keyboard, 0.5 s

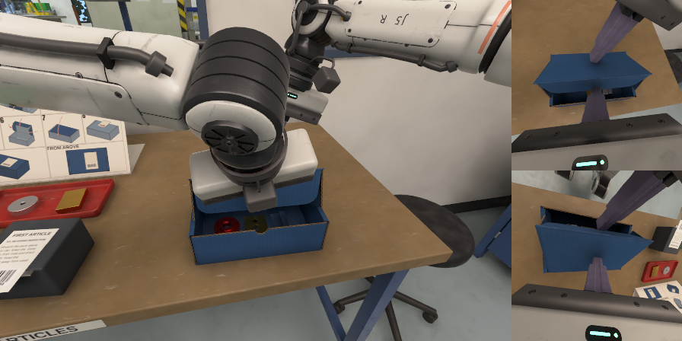R 1 248 384, -35 94 -4, -93 -35 -13, 0. L 7 261 294, 7 84 54, 97 -18 15, 0. Base. Head 2 34. Camera 393, 0 56 83, 100 0 0

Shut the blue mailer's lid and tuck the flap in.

R> d2 f14 s12 L> d2 f14 s11
